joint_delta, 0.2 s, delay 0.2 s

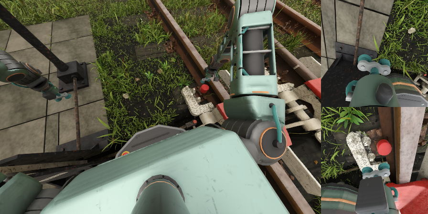R joints 113 24 -24 90 -15 -21 -26, 484 -527 220, 0 0 -100, 0 -100 0, 40. L joints 133 23 7 95 24 -33 -26, 567 374 373, 0 0 -100, 0 -100 0, 40. Torso joints 110. Camera 118 -21 888, 38 -15 -91, -35 -94 0

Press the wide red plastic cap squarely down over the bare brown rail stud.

done
